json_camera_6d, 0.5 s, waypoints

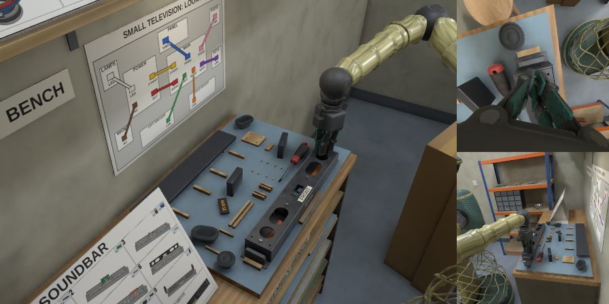R 302 -14 1311, 1 79 62, 45 55 -70, 8. Base. Camera 897, -1 -78 -62
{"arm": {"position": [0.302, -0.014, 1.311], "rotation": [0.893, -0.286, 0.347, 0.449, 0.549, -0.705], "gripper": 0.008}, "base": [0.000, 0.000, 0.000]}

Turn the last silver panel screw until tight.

{"arm": {"position": [0.300, -0.016, 1.314], "rotation": [0.993, -0.080, 0.085, 0.116, 0.612, -0.782], "gripper": 0.000}, "base": [0.000, 0.000, 0.000]}
